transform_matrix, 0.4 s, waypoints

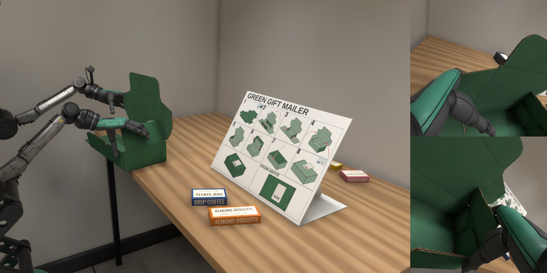R 502 -104 871, 42 -22 -88, 88 -14 46, 96, tips 15 -13 123, 22 108 123, 4 106 125, -12 107 121, -28 104 102. L 573 149 932, 15 -85 -50, -99 -17 -1, 96, tips 15 12 123, 21 -103 125, 4 -106 126, -13 -107 122, -28 -105 102. Base. Camera 159 -1134 1265, 50 80 -32, 85 -53 1
right matrix: 0.226 0.876 0.425 0.502 0.965 -0.144 -0.218 -0.104 -0.130 0.460 -0.879 0.871; gripper: 0.096; thumb: 0.015 -0.013 0.123; index: 0.022 0.108 0.123; middle: 0.004 0.106 0.125; ring: -0.012 0.107 0.121; little: -0.028 0.104 0.102
left matrix: 0.076 -0.985 0.153 0.573 -0.497 -0.171 -0.851 0.149 0.865 -0.012 -0.502 0.932; gripper: 0.096; thumb: 0.015 0.012 0.123; index: 0.021 -0.103 0.125; middle: 0.004 -0.106 0.126; ring: -0.013 -0.107 0.122; little: -0.028 -0.105 0.102
base: 0.000 0.000 0.000

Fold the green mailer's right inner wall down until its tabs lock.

right matrix: 0.126 0.922 0.366 0.512 0.981 -0.060 -0.187 -0.079 -0.150 0.383 -0.911 0.865; thumb: 0.015 -0.012 0.123; index: 0.021 0.107 0.123
left matrix: 0.076 -0.985 0.153 0.574 -0.499 -0.171 -0.850 0.149 0.864 -0.012 -0.504 0.932; index: 0.021 -0.105 0.124; middle: 0.004 -0.106 0.125
